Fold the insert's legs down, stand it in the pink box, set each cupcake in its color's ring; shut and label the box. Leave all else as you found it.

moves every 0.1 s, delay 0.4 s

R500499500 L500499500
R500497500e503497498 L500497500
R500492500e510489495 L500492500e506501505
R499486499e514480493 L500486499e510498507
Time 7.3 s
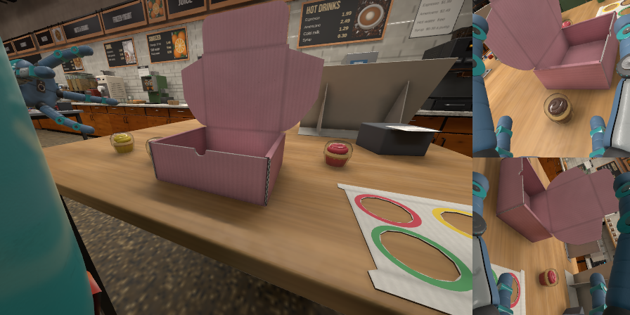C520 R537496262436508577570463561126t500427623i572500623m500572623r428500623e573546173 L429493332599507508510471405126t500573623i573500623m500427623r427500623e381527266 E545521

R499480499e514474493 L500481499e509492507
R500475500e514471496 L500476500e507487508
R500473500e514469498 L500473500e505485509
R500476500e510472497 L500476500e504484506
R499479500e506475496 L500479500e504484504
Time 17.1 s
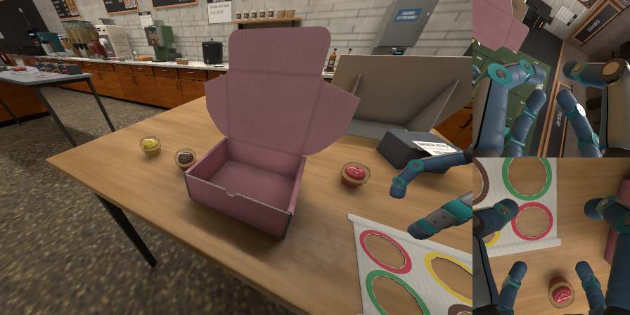C534 R561542277478597503471491595078t500454623i546500623m500546623r454500623e635496240 L393487303581496558442481579025t500522621i516500620m500484620r484500620e357500200 E505536

L542517523485505493500
L542519520485505494500
L543522516484505496500
L544523512484505498500
L543525507484504499500
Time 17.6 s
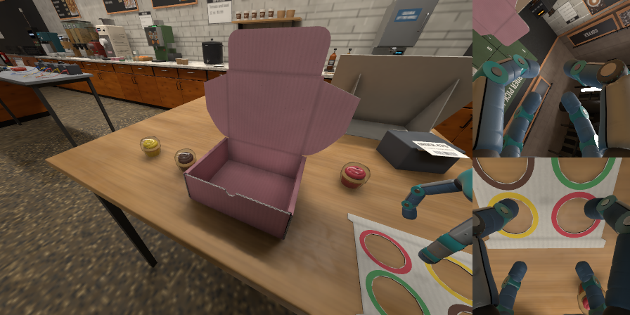C534 R570551276500600500468500595078t500454623i546500623m500546623r454500623e634497242 L412494320586496551450514585034t500524623i524500623m500476623r476500623e354499221 E505536

L542528503484504500500
L540530499484504502500
L538532495484503504500
L534533490484503506500
L529534485485503508500
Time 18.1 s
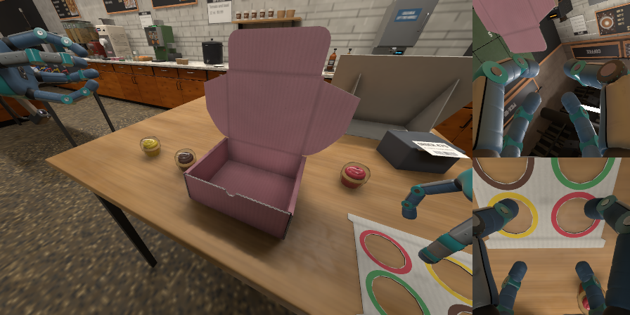C534 R570551276500600500468500595078t500454623i546500623m500546623r454500623e634497242 L436507328590504544459542581035t500524623i524500623m500476623r476500623e356500240 E505536

L520533482486502511500
L512530480487501514500
L502525478489501515500
L494520477491501516500
L489513478493501516500
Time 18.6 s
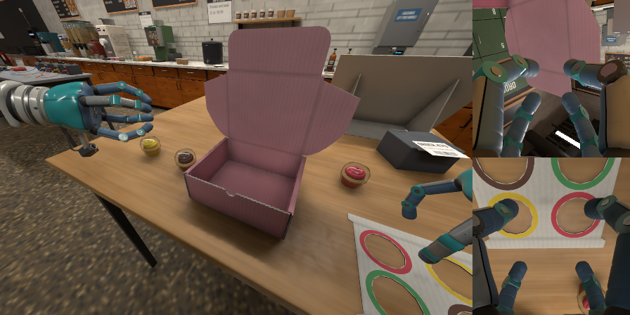C534 R570551276500600500468500595078t500454623i546500623m500546623r454500623e634497242 L456526324591523534459562567035t500524623i524500623m500476623r476500623e360496255 E505536

L486506480495502514500
L487503484496501511500
L493501491
L498499497499501502500
hold
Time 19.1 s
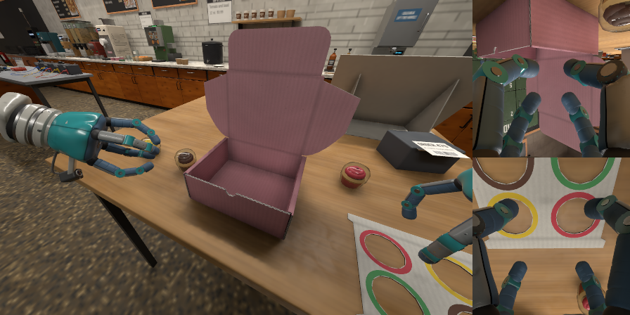C534 R570551276500600500468500595078t500454623i546500623m500546623r454500623e634497242 L457539314582550527444561557035t500524623i524500623m500476623r476500623e361473267 E505536

L500499500
hold
hold
R500498499 L500498499
hold
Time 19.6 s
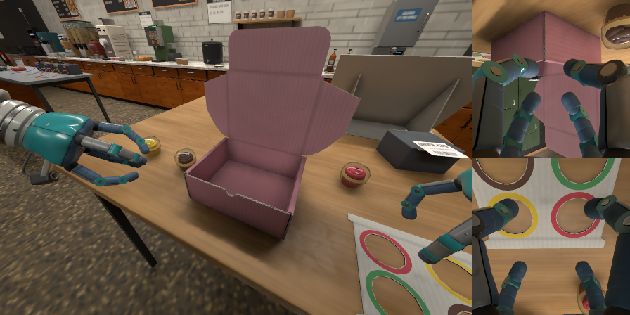C534 R570551276500600500468500595078t500454623i546500623m500546623r454500623e634497242 L452541309575561524437556555035t500524623i524500623m500476623r476500623e362463270 E505536

hold
L500499499
hold
R500500498
R499513492
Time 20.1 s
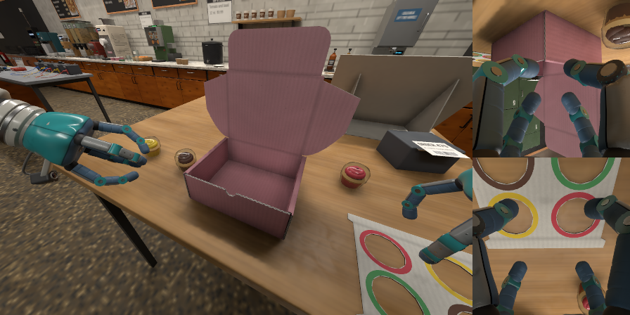C534 R570551276500600500468500595078t500454623i546500623m500546623r454500623e634497242 L452540309575562523437556555035t500524623i524500623m500476623r476500623e362463270 E505536

R498527484
R498530484
R499526487
R499522493
R500518498
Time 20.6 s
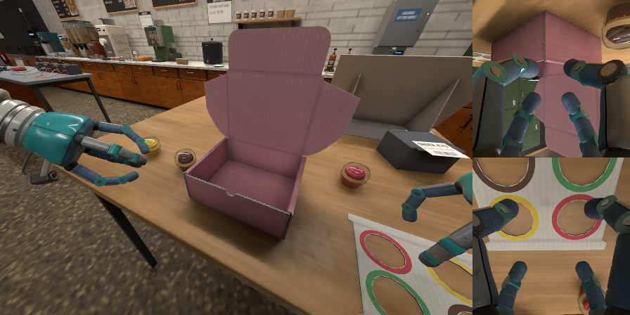C534 R570553275500600500468500595078t500454623i546500623m500546623r454500623e634499241 L452541309575562523437556555035t500524623i524500623m500476623r476500623e362463270 E505536

R500510499
hold
Rt500503500i496500500m500497500r504500500
Rt500512500i488500500m500488500r512500500
Rm500488500
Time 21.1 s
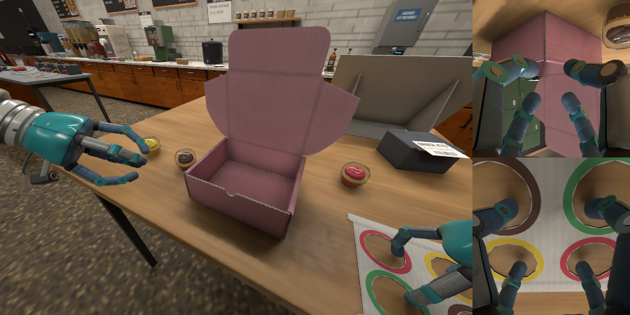C534 R569568269500600500468500595078t500454623i546500623m500546623r454500623e633505236 L452541309575562523437556555035t500524623i524500623m500476623r476500623e362463270 E505536

Rt500512500i488500500m500488500r512500500
Rt500512500i489500500m500489500r512500500
Rt500509498i489500498m500489498r511500498
Rt500517494i479500492m500479492r521500492
Ri478500491m500478491r522500491
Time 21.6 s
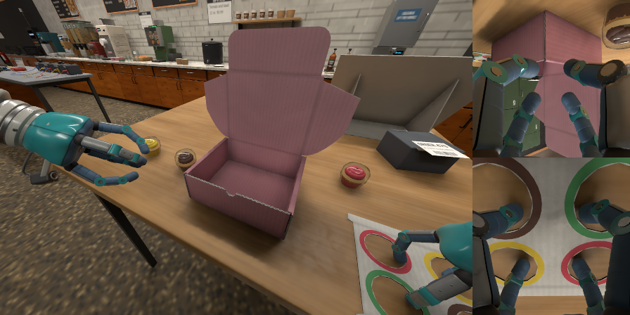C534 R569568269500600499468501595063t500461623i538500623m500538623r461500623e632506236 L452541309575562523437556555035t500524623i524500623m500476623r476500623e362463270 E505536

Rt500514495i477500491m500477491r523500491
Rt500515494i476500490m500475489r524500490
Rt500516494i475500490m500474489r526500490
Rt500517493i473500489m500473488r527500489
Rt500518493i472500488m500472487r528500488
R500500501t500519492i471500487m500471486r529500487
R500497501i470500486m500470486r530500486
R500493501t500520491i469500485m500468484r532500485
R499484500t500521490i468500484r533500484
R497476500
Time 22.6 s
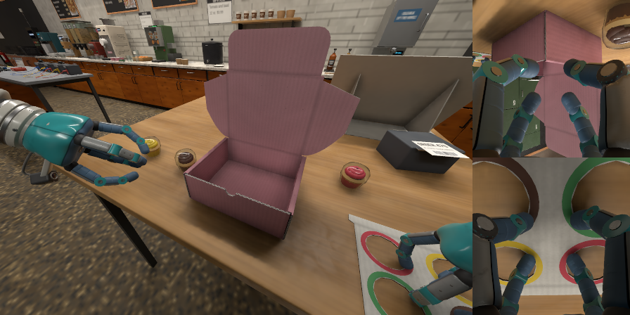C534 R569568269500600500468500595048t500470623i532500623m500531623r468500623e633506236 L452541309575562523437556555035t500524623i524500623m500476623r476500623e362463270 E505536

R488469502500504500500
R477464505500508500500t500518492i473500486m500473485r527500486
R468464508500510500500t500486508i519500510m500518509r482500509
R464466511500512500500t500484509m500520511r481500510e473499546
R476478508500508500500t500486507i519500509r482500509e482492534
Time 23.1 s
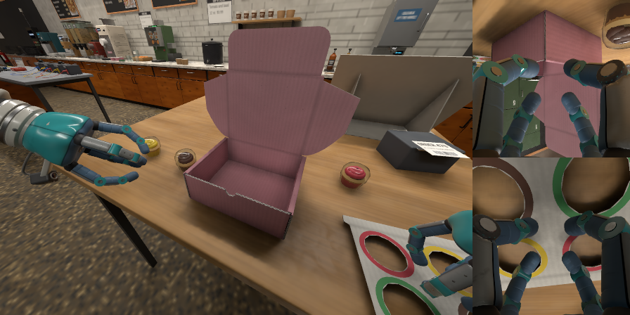C534 R568560269500600500469500595016t500483617i513500616m500513616r486500616e633504237 L452540309575562523437556555035t500524623i524500623m500476623r476500623e362463270 E505536

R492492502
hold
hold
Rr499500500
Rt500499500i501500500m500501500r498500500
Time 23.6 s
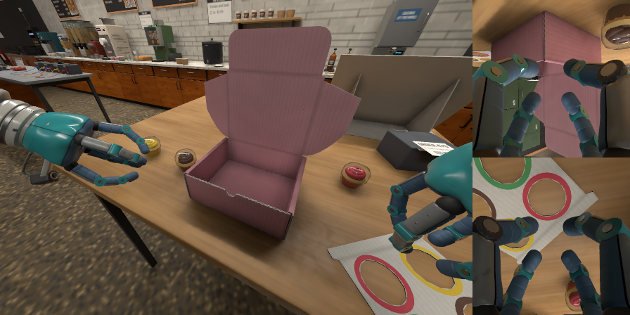C534 R554545274500600500485500599037t500474623i525500622m500525622r476500622e623503256 L452541309575562523437556555035t500524623i524500623m500476623r476500623e363463270 E505536

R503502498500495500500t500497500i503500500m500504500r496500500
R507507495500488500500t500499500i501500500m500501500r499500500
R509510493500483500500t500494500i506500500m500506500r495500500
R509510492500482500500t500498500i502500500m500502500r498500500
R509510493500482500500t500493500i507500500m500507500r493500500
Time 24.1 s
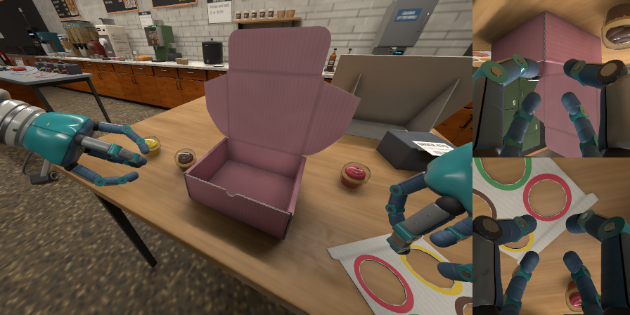C534 R554545274500600500484500599040t500473623i527500623m500527623r473500623e623503256 L452541309575562523437556555035t500524623i524500623m500476623r476500623e362463270 E505536

R510510493500482499500t500498500i502500500m500502500r497500500
R510510493500482499500t500493500i508500500m500508500r492500500
R509510493500482500500t500497500i503500500m500503500r497500500
R509510493501483500500t500492500i508500500m500508500r492500500
R510511493500483500500t500498500i502500500m500502500r498500500
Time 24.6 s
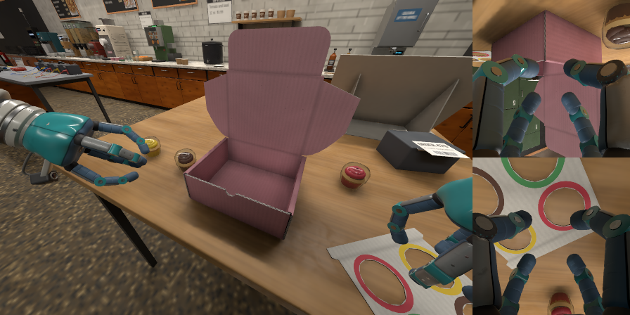C534 R559551270500600500454500589053t500467623i533500623m500533623r467500623e627501251 L452541309575562523437556555035t500524623i524500623m500476623r476500623e362463270 E505536

R509511494500483500500t500492500i508500500m500508500r492500500
R508511494500484500500
R506512495500488500500t500495500i506500500
R504514497500492500500m500503500
R503516498
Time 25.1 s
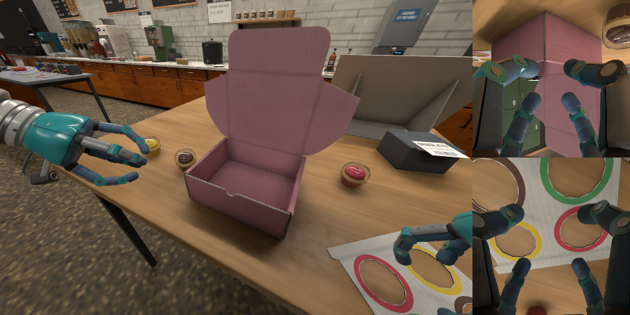C534 R564558267500600500427500568066t500460623i539500623m500539623r460500623e632498245 L452541309575562523437556555035t500524623i524500623m500476623r476500623e362463270 E505536

R501517499500499500500
R500512499
R500505500
Rt500505500i495500500m500495500r505500500
Rt500512500i488500501m500488500r512500500
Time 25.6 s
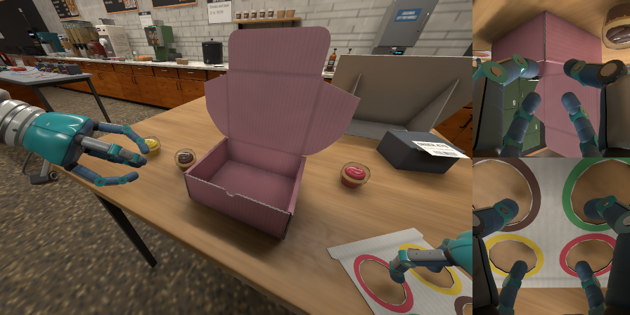C534 R567566265500600500417500555078t500454623i546500623m500546623r455500623e634499241 L452541309575562523437556555035t500524623i524500623m500476623r476500623e362463270 E505536

Rm500488500
Rt500512500i488500500m500488500r512500500
R500502500501500500500t500511500i488500500m500490500r512500500
Rt500505500i488500500m500495500r505500500
Rt500506500i495500500m500495500r505500500
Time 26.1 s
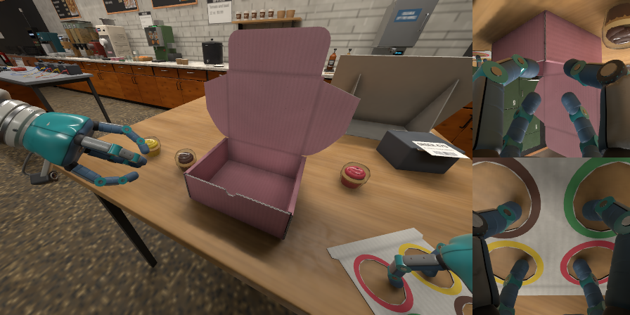C534 R567568265500600499416500555066t500460623i543500623m500539623r460500623e633500241 L452541309575562523437556555035t500524623i524500623m500476623r476500623e362463270 E505536

Ri495500500m500499500r500500499
Rt500506498i492500498m500491498r508500498
Rt500515494i480500493m500479492r521500492
Rt500521490i469500485m500468484r532500485
Rt500523489i466500483m500465482r535500483
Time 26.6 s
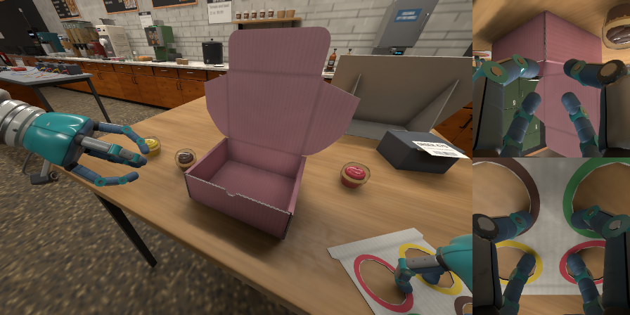C534 R567568265500600500416500555050t500468624i532500623m500532624r468500624e633500241 L452541309575562523437556555035t500524623i524500623m500476623r476500623e362463270 E505536

hold
hold
R500499500
R500495500
R500485501
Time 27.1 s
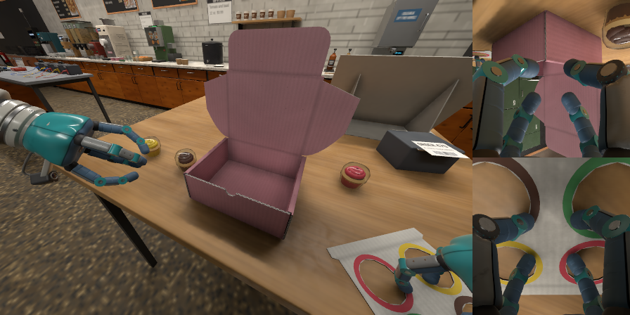C534 R567568265500600500416500555047t500471623i532500623m500532624r468500623e633500241 L452541309575562523437556555035t500524623i524500623m500476623r476500623e362463270 E505536

R498476501500502500500
R492470505500507500500
R486467509500512500500
R481467513500516500500
R477468514500517500500
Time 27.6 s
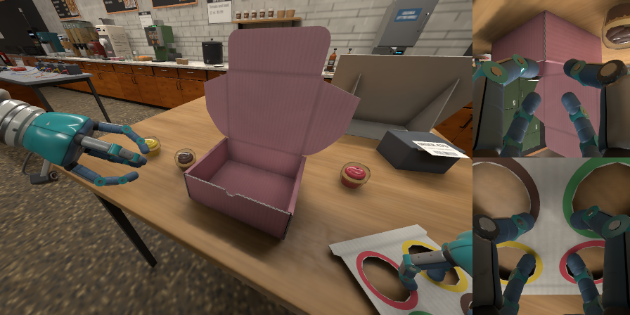C534 R566564265500600500417500555047t500471623i532500623m500532624r468500623e634499241 L452541309575562523437556555035t500524623i524500623m500476623r476500623e362463270 E505536

R475472514500518500500
R474476513500518500500
R472480513500518500500e473500532
R470484513500518501500e473490533
R468487513499518501500e473483533
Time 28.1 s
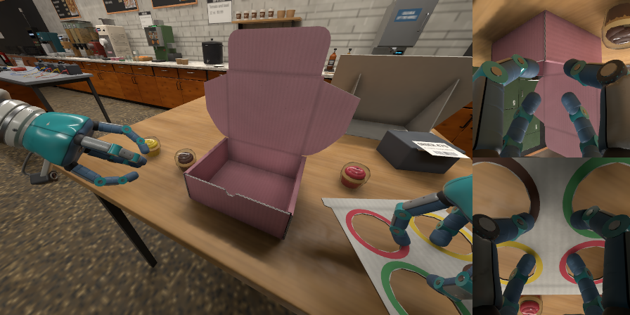C534 R557547272500600500434500575047t500471623i532500623m500532624r468500623e628498252 L452541309575562523437556555035t500524623i524500623m500476623r476500623e362463270 E505536

R467490514499518500500e470486531
R466493515500518500500e468487528
R465496516500517501500e466490524
R463497517500517501500
R462499517500518500500
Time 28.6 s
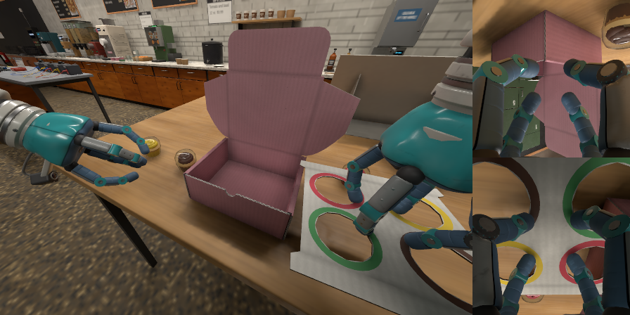C534 R541538280500600500463500593047t500471623i532500623m500532624r468500623e613495270 L452541309575562523437556555035t500524623i524500623m500476623r476500623e362463270 E505536

R461500519501518500500
R460502521501518501500
R458503523500518501500
R458504524500517501500
R458504526500517500500
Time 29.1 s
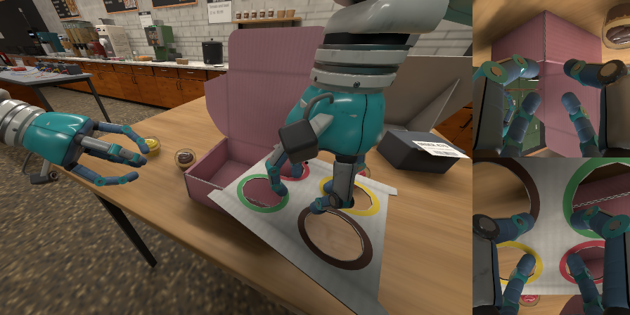C534 R523537288501600499493501600047t500471623i532500623m500532624r468500623e594492283 L452540309575562523437556555035t500524623i524500623m500476623r476500623e362463270 E505536

R458503527500517500500
R457503528501516501500
R461503527501515501500
R477502517501509500500
hold
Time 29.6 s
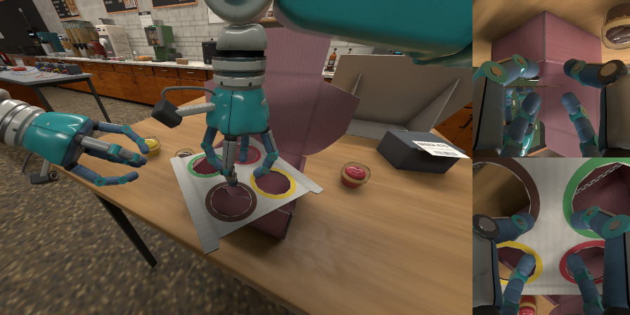C534 R498540304501600499530501595047t500471623i532500623m500532624r468500623e570493288 L452541309575562523437556555035t500524623i524500623m500476623r476500623e362463270 E505536

hold
hold
R499508500
R499517501 L503499499
R500521501 L519502498
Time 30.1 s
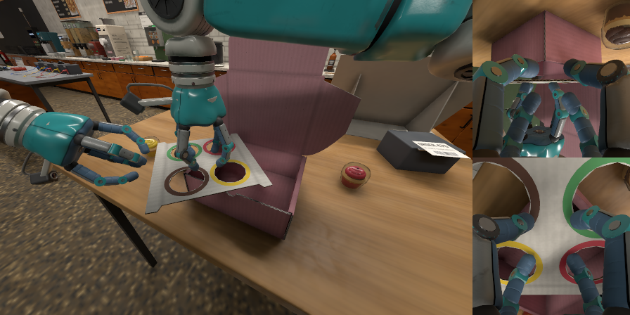C534 R484541313500600500546500589047t500471623i532500623m500532624r468500623e552490287 L452541309575562523437556555035t500524623i524500623m500476623r476500623e362463270 E505536

R501519501 L533505497
R501511501 L524509498500500499500
L509513499501500498500
L502514500502500494500
R500508499 L501513500502500492500
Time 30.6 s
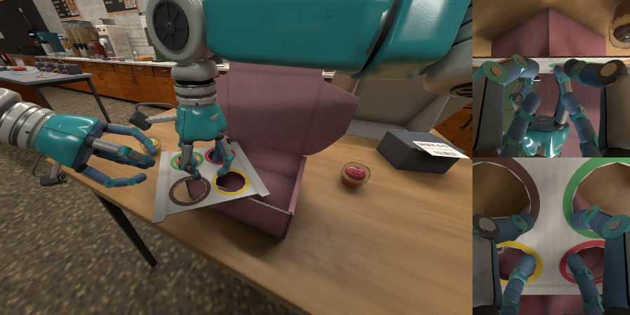C534 R484549314500600500546500589047t500470623i532500623m500532623r468500623e551493286 L458542309575561523438556555035t500524623i524500623m500476623r476500623e366462274 E505536

L503514500501500492500
L504512502502500492500t500507503i506500502
L506508504502500493500t500509503i507500503
L507504504502499493500t500506502i504500502
L507502504502499493500t500506502i504500502
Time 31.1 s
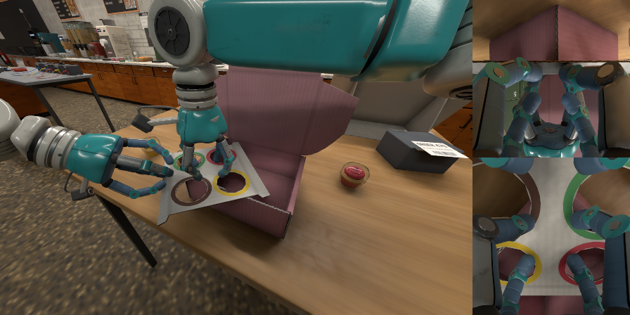C534 R485549315501600501546498589047t500471622i532500623m500532623r467500623e551494287 L463547309581554525443559557029t500518621i520500621m500476623r476500623e367474276 E505536

L505500504502500494500t500501500i504500502
Lt500499500i504500502e502518489
Lt500498499
L502498501
Lt500499500
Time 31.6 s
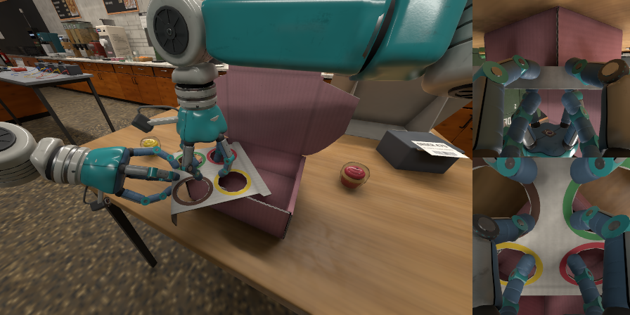C534 R485549314502600501546498589048t500471622i531500623m500532624r467500623e551494287 L466551309586543527450564558037t500526624i523500622m500476623r476500623e363496263 E505536

hold
hold
L504497501501500497500
L506496502502500494500
L505496501502500495500
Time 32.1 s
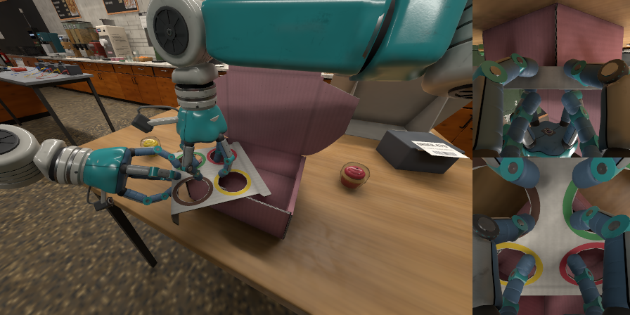C534 R485549314502600501546498589048t500471622i531500623m500532624r467500623e551494286 L466550310587541527451564559035t500524623i525500623m500476623r476500623e364500261 E505536

L503496501501499497500i499500500
hold
Li498500499
Lt500498499i497500499
hold
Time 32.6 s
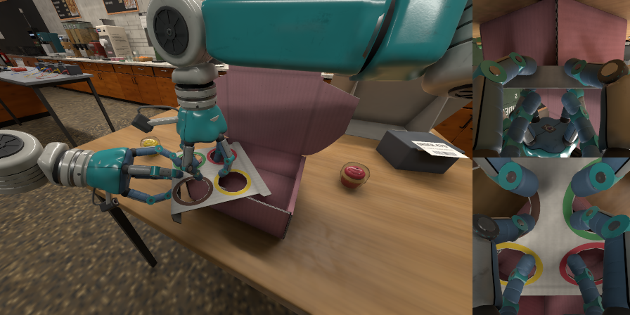C534 R485549314502600501546498589048t500471622i531500623m500532624r467500623e551494286 L467550310589536527455566560035t500525624i527500624m500476623r476500623e365505257 E505536

Li496500499
Lt500497499
Li495500499
L501497501501501498500
Li495500499
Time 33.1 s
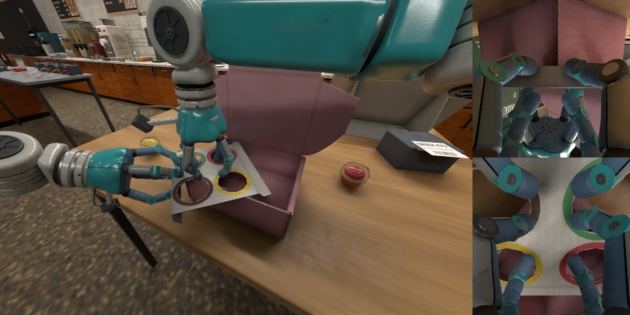C534 R485549314501600501546498589048t500471622i531500623m500532624r467500623e550494286 L468550310589535528455566560036t500525623i527500624m500476623r476500623e365506256 E505536

L501496501t500497500i495500499
hold
Li494500498
Lt500497499
hold
Lt500496499i493500498
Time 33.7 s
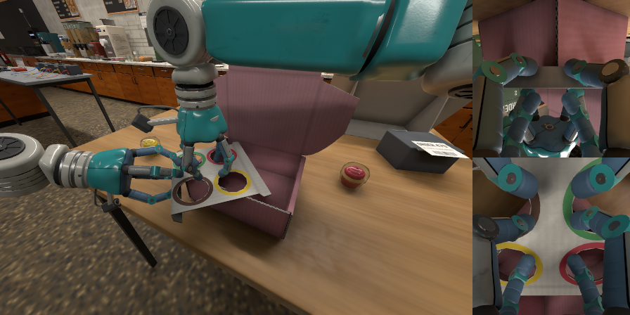C534 R485549314501600501546498589048t500471622i531500623m500532624r467500623e550494286 L468550310590534528456566561035t500525623i526500624m500476623r476500623e365508255 E505536

Li493500497
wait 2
L499497500i493500497
L488497497500500501500i492500497
R499506498 L477496494499500503500
R500495498 L475488494497501509500t500497498
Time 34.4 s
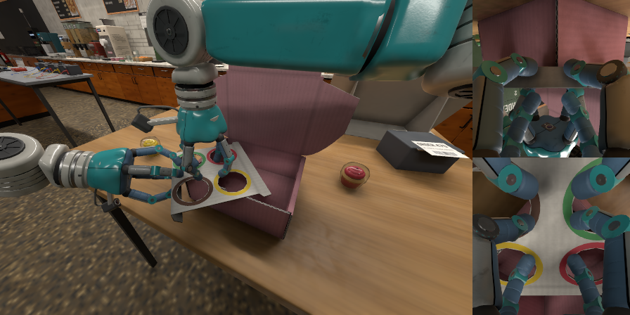C534 R485549314501600501546498589048t500471622i531500623m500532624r467500623e550494286 L468550310590534528456566561035t500524623i526500624m500476623r476500623e365508255 E505536

R504484497 L479480497495501515500e485432528
R516481493e520494506 L483480499494501518500t500501500i499500500e493428531
R528488486e533500505 L485481498495500517500t500503501i504500502e498441521
R535494481 L489486498496499511500i505500502e500465509
R539496478500499500500 Le500489502
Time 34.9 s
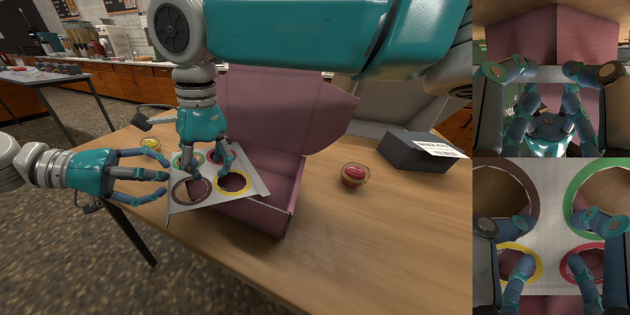C534 R484548314501600500546500589047t500471622i531500623m500532624r467500623e551493286 L461548308587540527452564559032t500522623i522500622m500476623r476500623e361499254 E505536

R529497484500484500500
R512498493500463499500
R501499498500452499500 Li501500500
R499499500500449499500
R500499500500448499500
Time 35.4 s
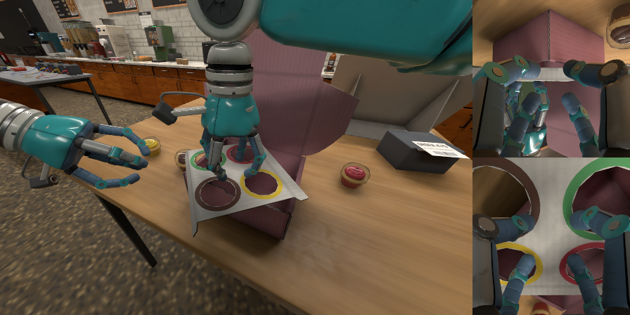C534 R499543306500600501545499589047t500471622i531500623m500532624r467500623e569494288 L453541307575561523438556554034t500524623i523500623m500476623r476500623e358474263 E505536

R500499499500449499500
R499499499500449500500
R499499500500449500500
R500498499500448500500
R500499499501448500500
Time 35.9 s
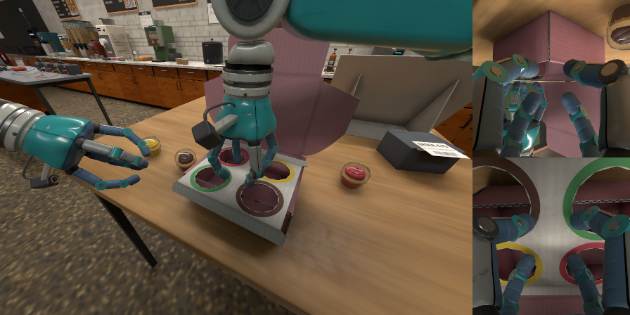C534 R502543304500600500463500593047t500471622i531500623m500532624r467500623e573490289 L454541307575561523438556554034t500524623i524500623m500476623r476500623e358474263 E505536

R500499499501449499500
R500499499500449499500
R500499499500448500500e501490502
R500498499501448500500
R500498499501448500500
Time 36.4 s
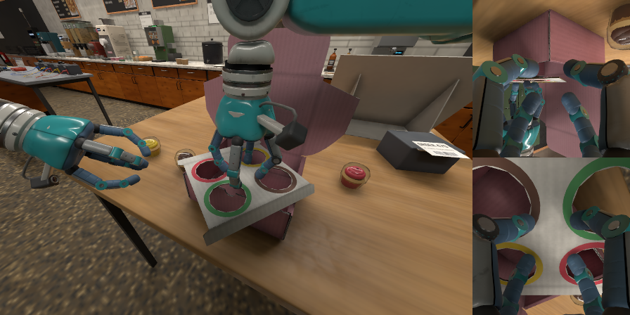C534 R502543304500600500402500521047t500471622i531500623m500532624r467500623e573485290 L454541307576561523438556554034t500524623i524500623m500476623r476500623e358474263 E505536

R500499500500449499500
R500499499500464499500
R500499499500485500500
hold
hold
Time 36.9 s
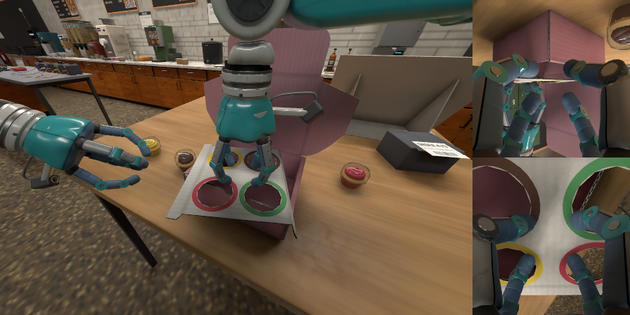C534 R502543304500600500428500430047t500471622i531500623m500532624r467500623e573481291 L454541307576561523438556554034t500524623i524500623m500476623r476500623e358474263 E505536

R483499509500500500500
R467500519
R461500522
R466502520
R477507514
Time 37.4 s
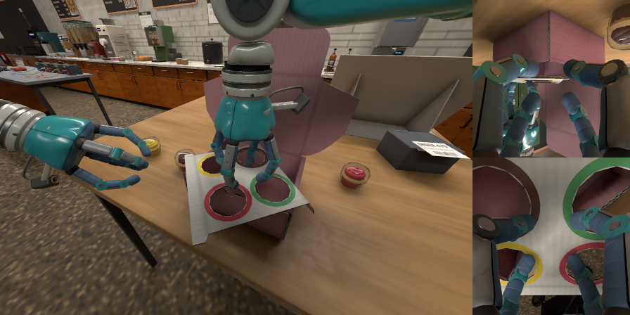C534 R502543304500600500454500411047t500471622i531500623m500532624r467500623e572480291 L454541307576561523438556554034t500524623i524500623m500476623r476500623e358474263 E505536

R488512507 L503499500
R496516502 L516501502
R499516500 L527504504
R501510500 L521508504501500500500
L508513502501500498500
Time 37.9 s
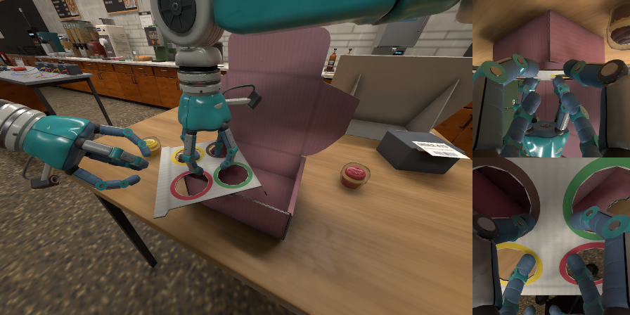C534 R486545315501600499454500411047t500471622i531500623m500532624r467500623e552481290 L454541307576561523438556554034t500524623i524500623m500476623r476500623e358474263 E505536

L501514500501500495500
L500514500502500493500e504499507
L503515502502500492500e510494515
Re497501499 L505514503502500492500t500505503i503500502e513495519
L506510503501500493500t500507503
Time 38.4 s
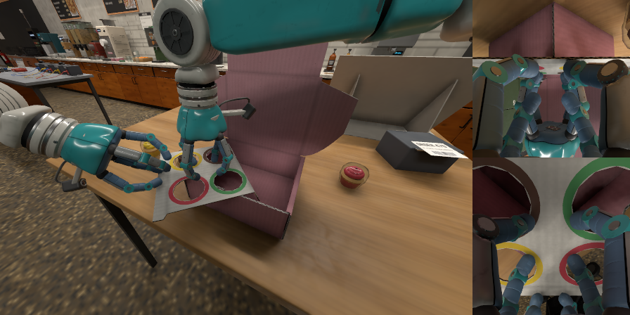C534 R484549316499600500455499411048t500471622i531500623m500532623r467500623e551484290 L462545309576560524439556555034t500523623i524500623m500476623r476500623e362482269 E505536

L508506504501501493500t500508504i507500503
L509502504502501493500t500507503i507500503
L508499503502500494500t500501500i507500503
Lt500498499i505500503
R500508499501500498500 Li502500501
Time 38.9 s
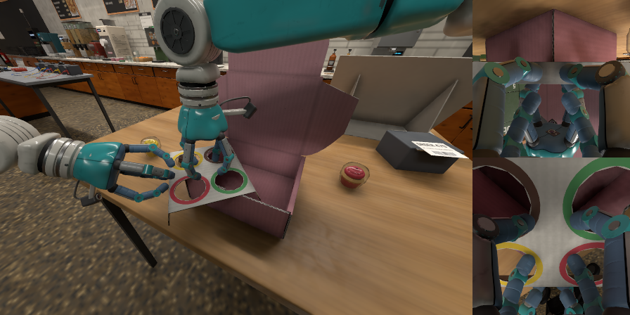C534 R484549316499600500455499411048t500471622i531500623m500532623r467500623e551483290 L463550310584548526446562557031t500521622i520500621m500476623r476500623e366480275 E505536

Lt500496499i500500501
L502497501i499500500
L502497501t500496498i498500499
L504496501501500497500t500495498i497500499
L505495502502500495500
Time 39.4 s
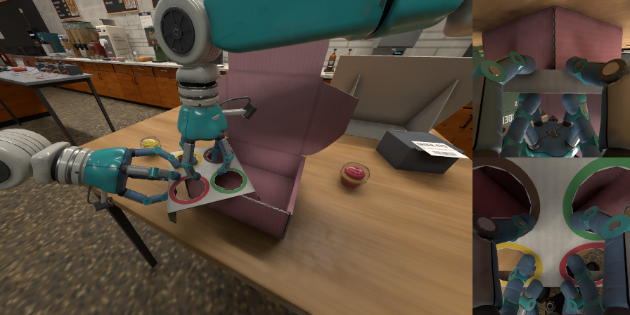C534 R484549316498600500455499411048t500471622i531500623m500532623r467500623e551483290 L466551310587542527451564559037t500527624i528500625m500476623r476500623e368481277 E505536

L504495502502500495500t500495499i496500499
L503496502501500496500t500494499i496500498
L502496501i495500498
L502496501
Li496500499
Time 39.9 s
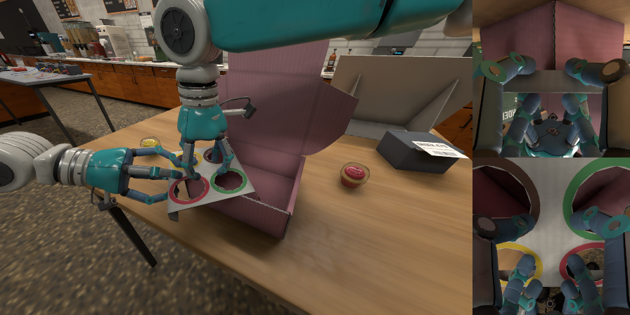C534 R484549316498600499455499411048t500471622i531500623m500532623r467500623e551483290 L467550311588538528453565560036t500526623i527500624m500476623r476500623e369482277 E505536

Lt500495498
Li496500499
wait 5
Li496500498
hold
L499497500i496500499
L488497497500500500500i496500499
R501506499 L477496494500500503500
R501495499 L476490494498500509500
R505483497 L480483496495500515500t500503501i501500500
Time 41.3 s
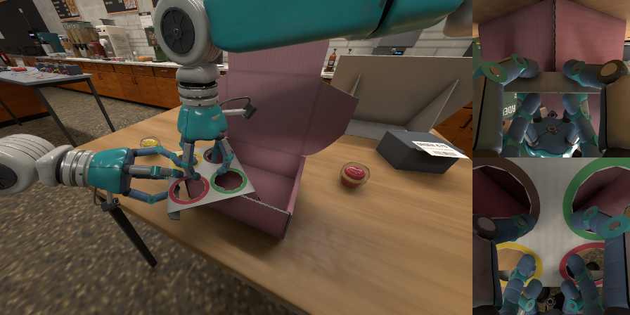C534 R484549316498600499455499411048t500471622i531500623m500532623r467500623e551483290 L467550311589536528455566560034t500524623i524500623m500476623r476500623e369483277 E505536

R517480489 L483478497494500517500i503500501
R530488480 L485479496495500517500t500504501
R538495475 L492487497497500511500
R538497476 L498495499
R523498485
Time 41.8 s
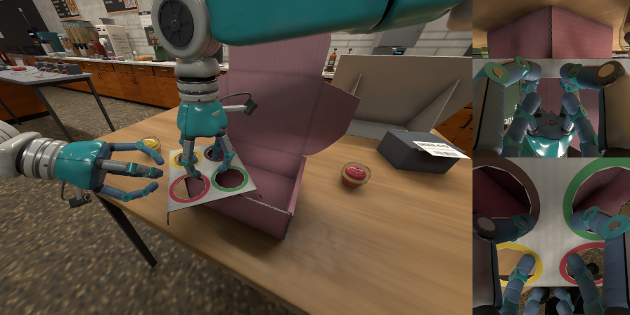C534 R485546315500600500455500411047t500471622i531500623m500532624r467500623e552481290 L458546308584548526447562557031t500521622i521500622m500476623r476500623e365471273 E505536

R507498494
hold
hold
R500499500500522500500 L509485510499496494500t500504500i505500500m500495500r495500500
R500499500500544500500 L518470522497492487500t500513500i514500500m500487500r487500500
